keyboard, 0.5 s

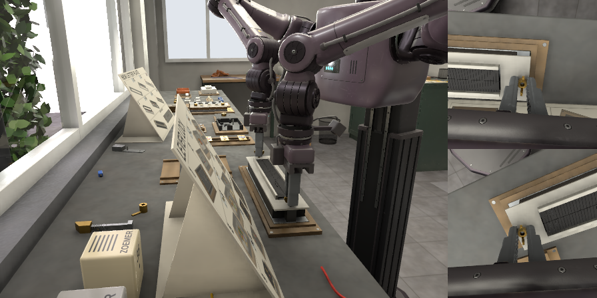R 101 305 962, 0 100 0, -19 0 -98, 12. L 136 305 644, 0 100 0, 8 0 -100, 12. Base. Camera 1191, 0 30 96, 100 1 0

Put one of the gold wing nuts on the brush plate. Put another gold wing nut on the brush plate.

R> a1 e4 x5 L> e5 x5
